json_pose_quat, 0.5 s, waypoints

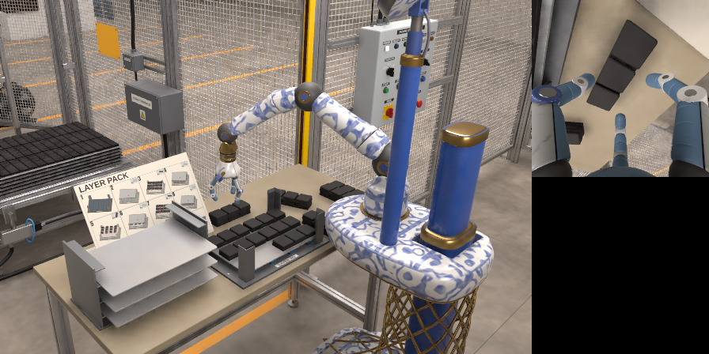R 592 222 865, 1 0 -100, 100 0 1, 78, tips 0 -47 147, 41 24 146, -40 23 146. Base. Camera -773 1329 1773, 66 -62 -43, -68 -73 1
{"arm": {"position": [0.592, 0.222, 0.865], "rotation": [0.001, 0.709, 0.705, 0.003], "gripper": 0.078, "thumb": [0.000, -0.047, 0.147], "index": [0.041, 0.024, 0.146], "middle": [-0.040, 0.023, 0.146]}, "base": [0.000, 0.000, 0.000]}

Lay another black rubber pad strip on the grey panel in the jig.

{"arm": {"position": [0.595, 0.224, 0.817], "rotation": [0.000, 0.712, 0.702, 0.001], "gripper": 0.092, "thumb": [0.000, -0.054, 0.147], "index": [0.047, 0.027, 0.146], "middle": [-0.047, 0.027, 0.146]}}
